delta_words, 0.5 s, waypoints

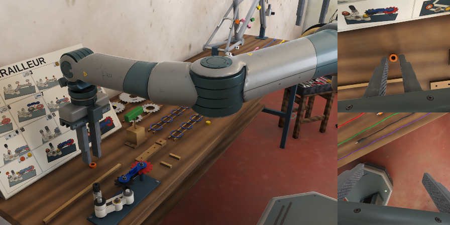R 663 314 1523, 0 100 0, 93 0 38, 128. L -210 506 717, 0 100 0, 56 0 83, 25. Base. Camera 1323, 0 46 89, 100 0 0

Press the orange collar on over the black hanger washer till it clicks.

R right 0 ccw 1 L down 22 tipaway 0 B500500500
